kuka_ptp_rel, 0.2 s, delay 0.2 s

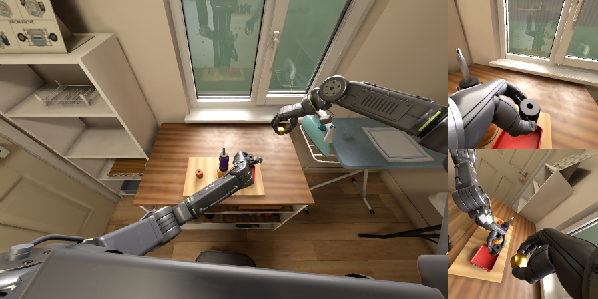R joints 94 49 -101 86 120 -54 -49, 557 -178 351, 0 1 -100, 26 97 1, 22, tips 12 21 104, 20 55 105, 5 56 105, -8 36 47, -18 35 42. L joints 22 2 -54 84 -25 -61 117, 546 -77 166, 43 -55 -71, -78 -62 1, 31, tips 12 -14 104, 20 -58 106, 5 -57 105, -9 -35 47, -18 -35 43. Torso joints 879. Base. Head 5 52. Camera 129 4 762, 61 5 -79, 8 -100 0

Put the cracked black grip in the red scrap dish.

R: GRIP(6.8)
L: PTP_REL {A1 2.48, A2 -0.49, A3 -4.55, A4 -5.40, A5 -0.28, A6 -0.31, A7 7.40}
L: GRIP(16.1)
